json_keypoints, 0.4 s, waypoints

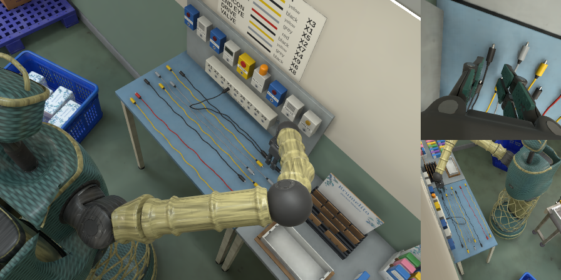R 716 -492 912, 0 -1 -100, -97 25 0, 36. Base. Camera -39 -597 2272, 43 24 -87, 58 -81 6
{"arm": {"points": [716.6, -490.9, 1031.7, 743.1, -499.2, 911.7, 689.2, -485.4, 911.8]}, "base": [0.0, 0.0, 0.000]}

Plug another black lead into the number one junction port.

{"arm": {"points": [719.8, -491.9, 1021.4, 740.3, -499.9, 901.4, 698.7, -487.0, 901.4]}}
